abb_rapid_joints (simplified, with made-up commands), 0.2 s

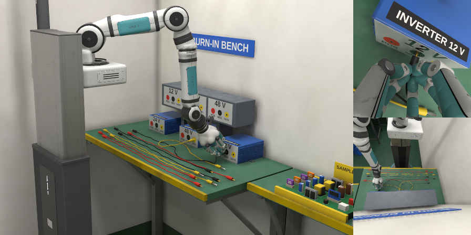R joints 35 71 105 -27 -34 111, 558 -264 52, 61 -11 -78, -40 -89 -19, 7, tips 0 -12 145, 10 -4 145, 6 9 145, -6 11 146, -11 -4 146. Torso joints 902. Base. Camera -894 -1759 752, 60 76 -25, 78 -62 1
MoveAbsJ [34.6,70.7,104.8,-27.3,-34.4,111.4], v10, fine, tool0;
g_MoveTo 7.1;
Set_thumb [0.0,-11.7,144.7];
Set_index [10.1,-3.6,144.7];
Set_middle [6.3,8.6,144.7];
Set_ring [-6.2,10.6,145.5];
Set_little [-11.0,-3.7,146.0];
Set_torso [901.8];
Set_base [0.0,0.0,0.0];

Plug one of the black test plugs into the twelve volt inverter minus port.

MoveAbsJ [35.1,71.0,103.2,-32.0,-34.2,112.8], v100, fine, tool0;
g_MoveTo 0.0;
Set_thumb [0.0,-9.9,143.9];
Set_index [5.7,-1.6,142.1];
Set_middle [4.1,5.9,143.1];
Set_ring [-3.7,5.0,142.4];
Set_little [-4.9,-1.4,142.7];
Set_base [0.1,0.0,0.0];
